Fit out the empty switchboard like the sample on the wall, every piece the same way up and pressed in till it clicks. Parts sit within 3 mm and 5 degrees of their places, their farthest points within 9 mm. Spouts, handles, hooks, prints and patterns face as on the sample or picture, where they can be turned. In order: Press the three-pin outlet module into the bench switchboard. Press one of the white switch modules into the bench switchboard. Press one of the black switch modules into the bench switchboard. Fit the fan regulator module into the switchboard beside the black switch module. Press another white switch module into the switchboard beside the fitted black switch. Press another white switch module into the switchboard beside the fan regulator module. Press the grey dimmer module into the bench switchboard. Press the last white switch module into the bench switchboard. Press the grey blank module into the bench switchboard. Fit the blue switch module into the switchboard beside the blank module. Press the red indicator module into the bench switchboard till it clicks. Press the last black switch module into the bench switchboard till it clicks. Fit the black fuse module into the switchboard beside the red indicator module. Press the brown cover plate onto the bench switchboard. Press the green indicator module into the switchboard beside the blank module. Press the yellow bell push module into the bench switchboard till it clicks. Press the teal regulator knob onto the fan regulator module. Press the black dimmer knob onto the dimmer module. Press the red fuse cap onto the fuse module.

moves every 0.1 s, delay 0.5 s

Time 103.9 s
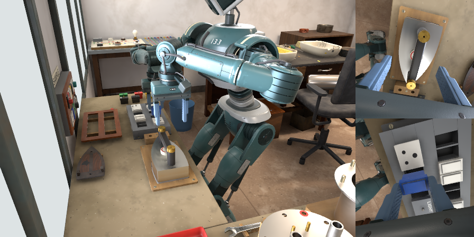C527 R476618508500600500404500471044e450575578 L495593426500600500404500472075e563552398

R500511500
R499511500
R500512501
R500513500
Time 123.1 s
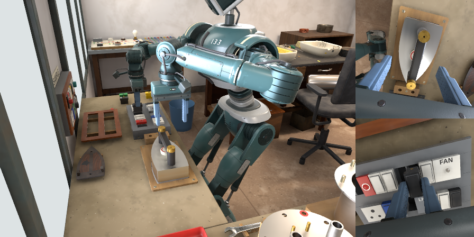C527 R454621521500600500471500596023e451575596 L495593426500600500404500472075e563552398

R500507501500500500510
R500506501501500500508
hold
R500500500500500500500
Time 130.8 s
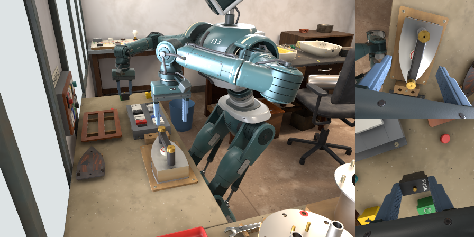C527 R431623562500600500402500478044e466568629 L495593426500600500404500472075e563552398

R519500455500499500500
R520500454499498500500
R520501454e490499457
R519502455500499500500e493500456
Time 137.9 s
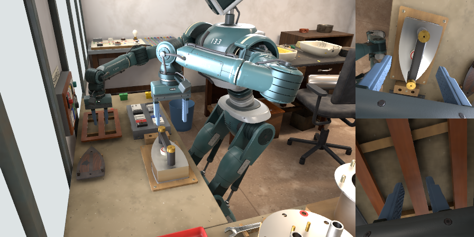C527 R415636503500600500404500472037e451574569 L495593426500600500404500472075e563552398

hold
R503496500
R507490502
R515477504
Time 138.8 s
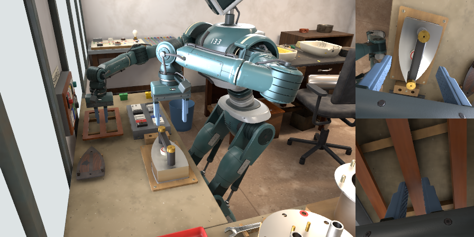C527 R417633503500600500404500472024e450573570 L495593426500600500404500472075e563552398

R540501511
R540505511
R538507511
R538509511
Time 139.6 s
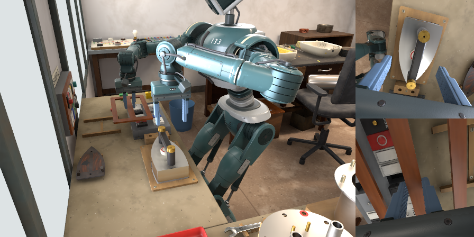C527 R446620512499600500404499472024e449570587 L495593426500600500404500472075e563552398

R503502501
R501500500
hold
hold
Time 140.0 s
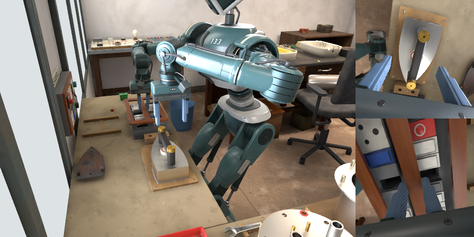C527 R462624517499600500404499472024e450573591 L495593426500600500404500472075e563552398

R500502500
R500505500
R500506500
R500506500
R500507500
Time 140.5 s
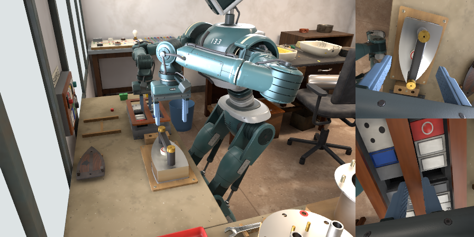C527 R464624517499600501404500472024e450574591 L495593426500600500404500472075e563552398

R500507500
R500508500
R500509500
R500510500
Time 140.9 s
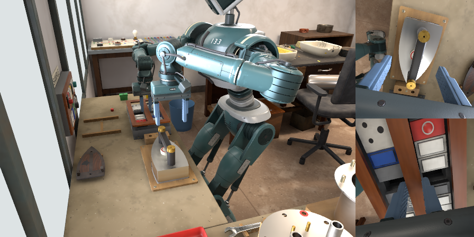C527 R464626517499600501404500472024e451575591 L495593426500600500404500472075e563552398

R500511500
R500515500
R500517500
R500518500500499499500
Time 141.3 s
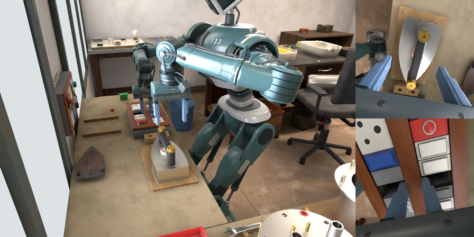C527 R464629517499600500404500472024e451576591 L495593426500600500404500472075e563552398

hold
R500517500500500499500
hold
R500515500
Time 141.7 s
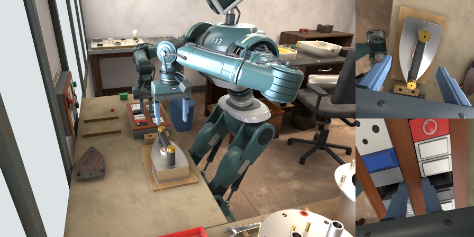C527 R464630517499600500404499472024e451577591 L495593426499600500404499472075e563551398

R500507500
R500500500
R500498500
hold
hold
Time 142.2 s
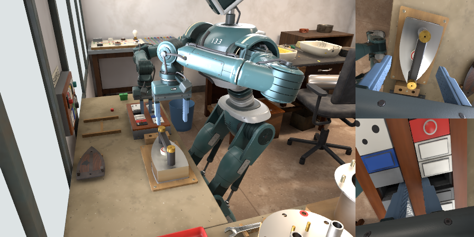C527 R464630517499600500404499471024e451577592 L495593426499600500404499472075e563552398

R500499500
R500500500500500500510
R500500500500500500508
hold
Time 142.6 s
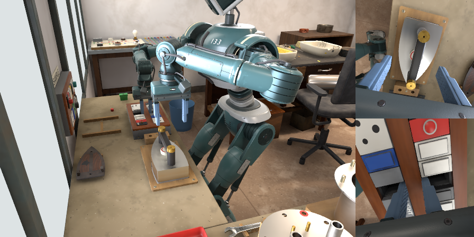C527 R464630517500600500404500471024e451577592 L495593426500600500404500472075e563552398

hold
R500500500
R500496500
R501491500
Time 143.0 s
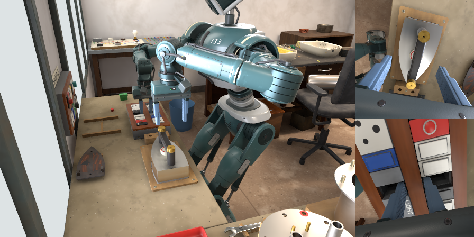C527 R464630517500600500404500471034e451577592 L495593426500600500404500472075e563551398

R501491500
R500494500
hold
hold
R501500500500500500468
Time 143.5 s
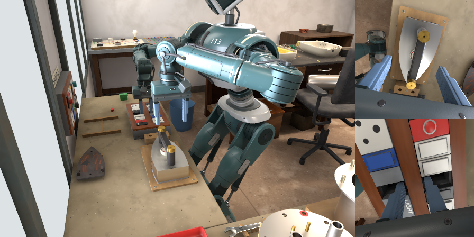C527 R464630517500600500404500471032e451576592 L495593426500600500404500472075e563551398

hold
hold
hold
hold
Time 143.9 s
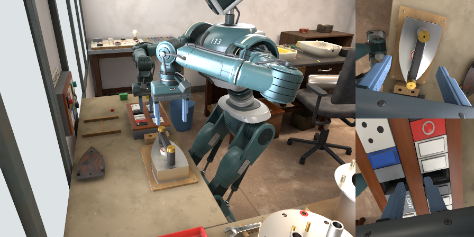C527 R464626517500600500404500471032e451575592 L495593426500600500404500472075e563551398

hold
R499501500
R499506501
R500510501
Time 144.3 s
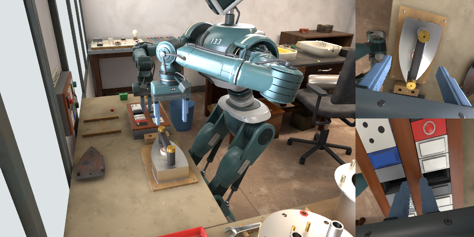C527 R464626517500600500404500471013e451575592 L495593426500600500404500472075e563552398

R500511500
R500510500
R500514500
R500518500
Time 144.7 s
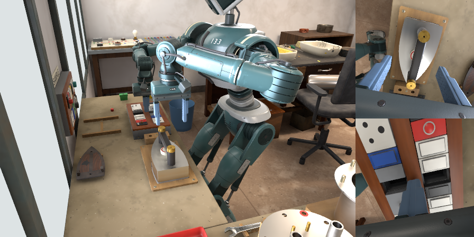C527 R464626517500600500404500471000e451575592 L495593426500600500404500472075e563552398

R500519500
hold
hold
R500507500
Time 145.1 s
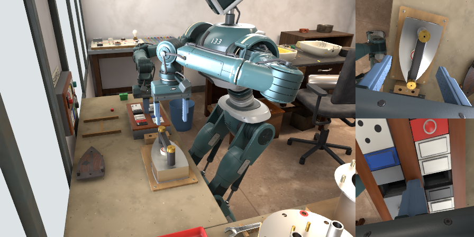C527 R464629518499600500404499471000e451576592 L495593426500600500404499472075e563551398

R500498500
R500490500
R499485502499500501540
R494487510500500501540
R488491519500499500540
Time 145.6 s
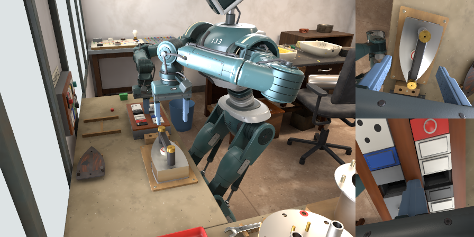C527 R464629518500600500404500471000e451576592 L495593426499600500404499472075e563551398

R481495531500499500540
R476499541500499500536
R474500546
R473500547
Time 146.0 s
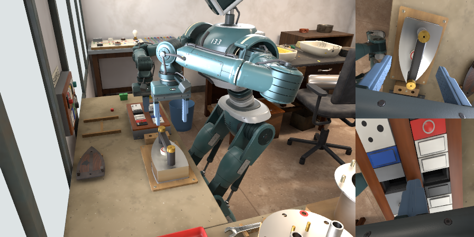C527 R464626518500600500404500471003e451575592 L495593426500600500404500472075e563552398

R473500547
R472500547501499500500
R472501546
R473502546500499500500
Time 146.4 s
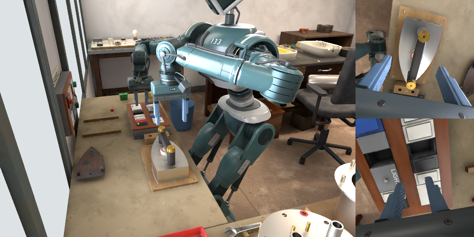C527 R456623531499600500405499470039e454572606 L495593426500600500404500472075e563552398

R472502547
R473502546
R475502542501499500500
R478502537
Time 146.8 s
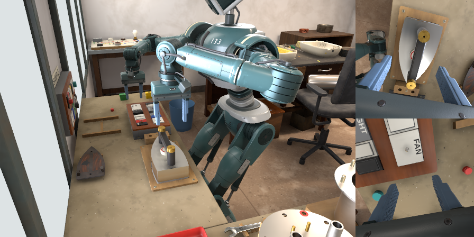C527 R444623551500600500405500469057e462569624 L495593426500600500404500472075e563552398

R485501525
R493501513
R497500505
R499500501
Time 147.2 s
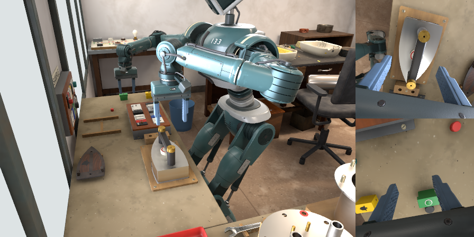C527 R433624569500600500405500469057e471566635 L495593426500600500404500472075e563552398

hold
hold
hold
R500504500
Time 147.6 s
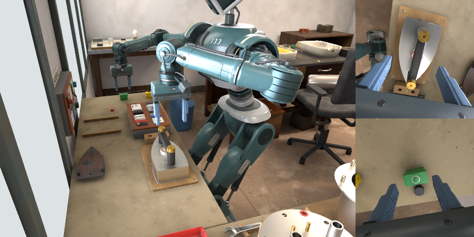C527 R424624582500600500405500468057e474565639 L495593426500600500404500472075e563552398

R500508500
R500512500500501500500
R500513500
R500513500
R500511500
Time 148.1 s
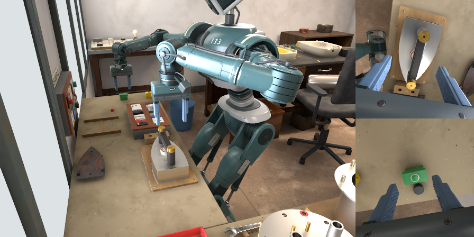C527 R424625583500600500405500468057e474565639 L495593426500600500404500472075e563552398

R500507500
R500504500
hold
hold
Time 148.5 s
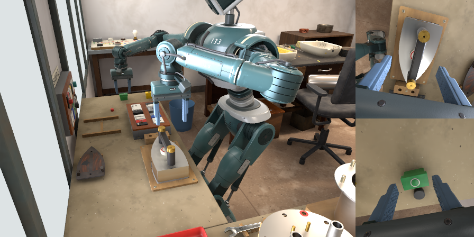C527 R424629583500600500405500468057e474566638 L495593426500600500404500472075e563552398

R500500500500500500479
hold
hold
hold
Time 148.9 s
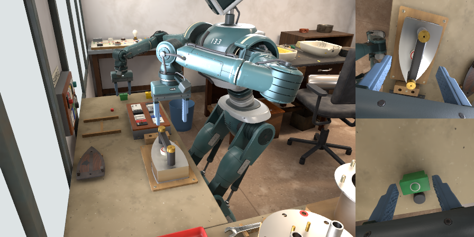C527 R424632583500600500405500469057e474567638 L495593426500600500404500472075e563552398

hold
hold
hold
hold
R502497498
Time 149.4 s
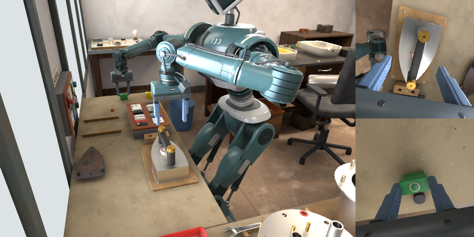C527 R424633583500600500405500469044e474567638 L495593426500600500404500472075e563552398

R504492495
R509483489
R514474481
R519467473
R524466468500501500500e490492492
R526469466
R526475466
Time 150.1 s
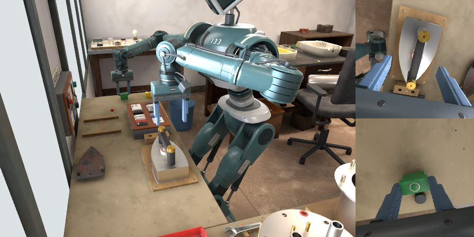C527 R425631582500600500405500469044e474567638 L495593426500600500404500472075e563552398

R526484465
R525493466
R525499465499501499500
R526502465
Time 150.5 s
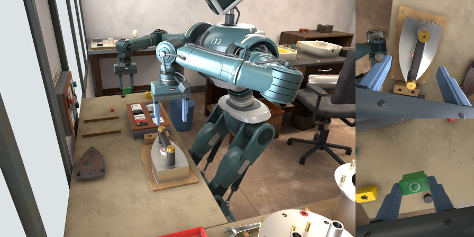C527 R433618571499600500405499469044e471564636 L495593426500600500404500472075e563552398

R526504466
R526507466
R525509466e484504468
R525510466
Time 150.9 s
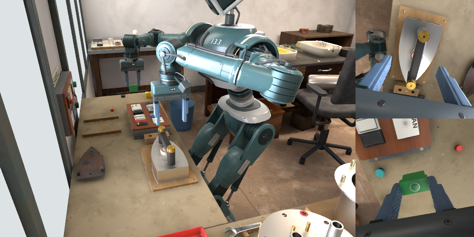C527 R445610556499600501405500469044e464564628 L495593426500600500404500472075e563552398

R525509466499501500500
R525510466
R521508471
R516507478
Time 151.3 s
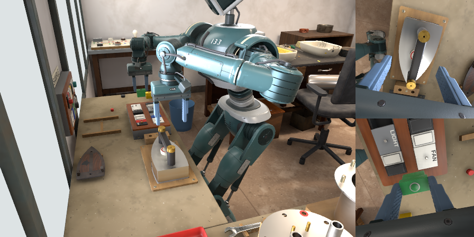C527 R456612541500600500405500470044e457567616 L495593426500600500404500472075e563552398

R510504487
R505502493
R502501497
hold
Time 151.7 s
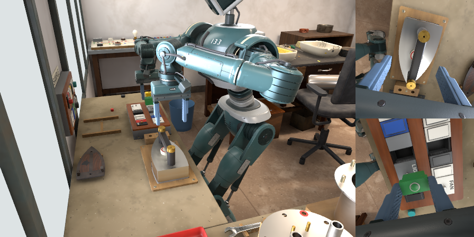C527 R467616527500600500404500471044e451570600 L495593426500600500404500472075e563552398

hold
R499504501
R499508501
R499511500
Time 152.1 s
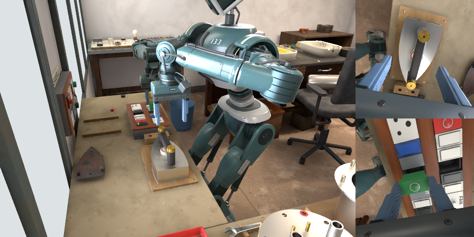C527 R473618520500600500404500471044e450571592 L495593426500600500404500472075e563552398

R499512500
R500512500
R500512500
R500511500
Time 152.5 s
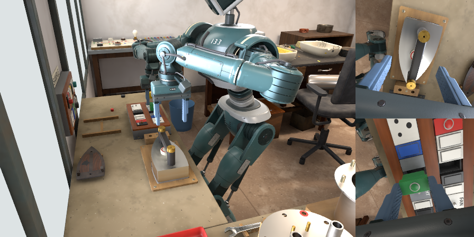C527 R473618520500600500404500471044e450572592 L495593426500600500404500472075e563552398

R500510500
R500508500
R500507500500500500510
R500504500500500500509
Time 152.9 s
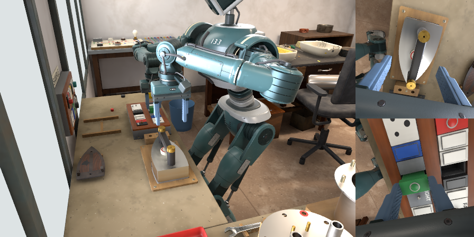C527 R472624520500600500404500471044e451574592 L495593426500600500404500472075e563552398

hold
hold
R500499500
R500494500
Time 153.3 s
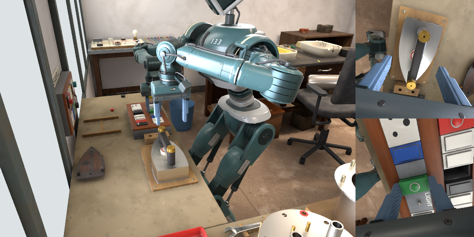C527 R472627520500600500404500471044e451576592 L495593426500600500404500472075e563552398

R501488500
R501488500
R500492500
R500496500
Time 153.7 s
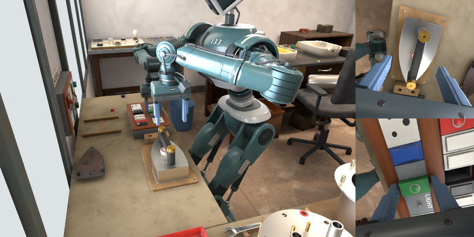C527 R472628520500600500404500471053e451577592 L495593426500600500404500472075e563552398

hold
hold
R500500500501500500468
hold
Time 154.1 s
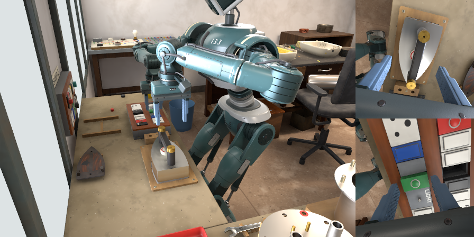C527 R473625520500600500404500471053e451575592 L495593426500600500404500472075e563552398

hold
hold
hold
hold
R500501500
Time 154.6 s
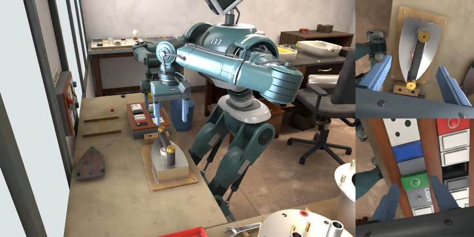C527 R473624520500600500404500471052e451574592 L495593426500600500404500472075e563552398

R500506500
R500511501
R500514501
R499516501
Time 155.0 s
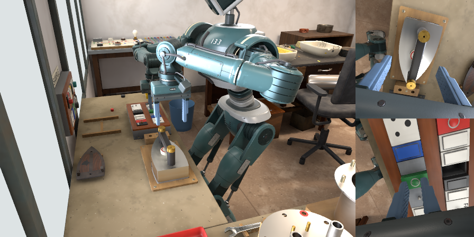C527 R473624520500600501404500471021e451574592 L495593426500600500404500472075e563552398

R499519501
R499519501
R499517501
hold
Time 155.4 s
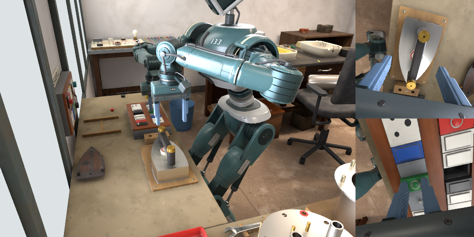C527 R473626520500600500404500471021e451576592 L495593426500600500404500472075e563552398

hold
hold
R499507501
R499497500
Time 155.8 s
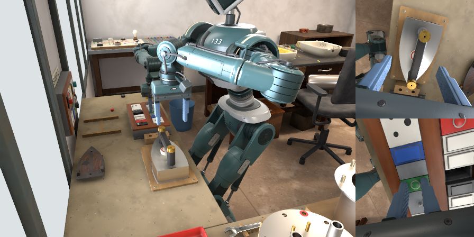C527 R473628520500600500404500471021e451577592 L495593426499600500404499472075e563552398

R496490499
R490486497499500501508
R477490494
R463494490
R456498488
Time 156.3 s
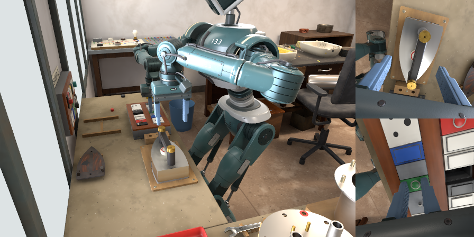C527 R473628520500600500404501471021e451577592 L495593426500600500404500472075e563552398

R455500487
R465502490
R479503494
R490503497
